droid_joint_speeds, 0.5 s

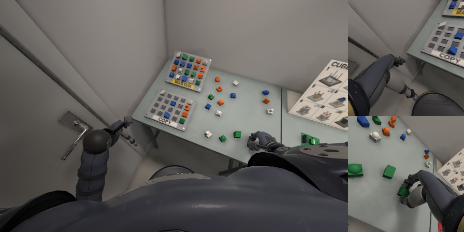R joints 27 97 -103 130 -23 -54 133, 226 -436 20, 0 0 -100, 87 -49 0, 26, tips 14 25 124, 24 67 126, 6 67 126, -10 40 66, -21 39 60. L joints -14 13 -14 140 1 -93 49, 355 154 93, -5 -32 -94, -91 -37 17, 96, tips 15 12 123, 21 -106 124, 4 -106 125, -13 -107 122, -28 -104 102. Torso joints 739. Base. Camera 114 -11 652, 47 -8 -88, -17 -99 0

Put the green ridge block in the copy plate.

[0.01, 0.07, 0.02, 0.07, 0.03, 0.01, -0.04, 0.91, 0.004, 0.040, -0.010, -0.003, -0.007, -0.005, 0.000, -0.014, -0.006, 0.000, 0.001, -0.009, 0.001, 0.000, -0.007, 0.00, 0.00, 0.00, 0.00, 0.00, 0.00, 0.00, 0.00, 0.000, 0.000, 0.000, 0.000, 0.000, 0.000, 0.000, 0.000, 0.000, 0.000, 0.000, 0.000, 0.000, 0.000, 0.000, 0.000, 0.000, 0.000, 0.000]
